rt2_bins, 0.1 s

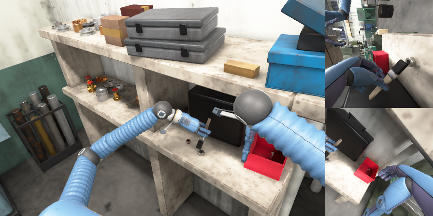R 632 -42 296, 0 0 -100, 100 0 0, 116, tips 15 -27 139, 23 111 142, 6 111 142, -11 111 137. L 771 261 112, 73 -17 -67, 13 99 -10, 15, tips 15 -27 144, 24 -58 142, 6 -56 142, -9 -36 57. Camera 98 -236 816, 54 63 -55, 71 -70 -10

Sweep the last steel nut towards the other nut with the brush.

0 128 128 128 128 128 128 0 128 128 128 128 128 128 128 128 128 128 128 128 128 144 132 134 121 132 254 128 128 128 128 128 128 128 128 128 128 128 128
